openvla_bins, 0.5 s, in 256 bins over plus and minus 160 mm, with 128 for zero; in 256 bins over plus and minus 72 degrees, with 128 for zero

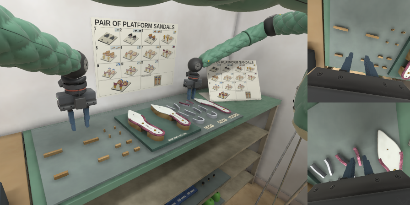R 239 -32 1143, -5 93 37, 89 -13 44, 23. L -253 77 610, -4 93 37, 80 -19 57, 34. Camera 441, 4 -93 -37

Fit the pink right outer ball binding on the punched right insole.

127 129 127 128 128 128 53 128 128 128 128 128 128 78
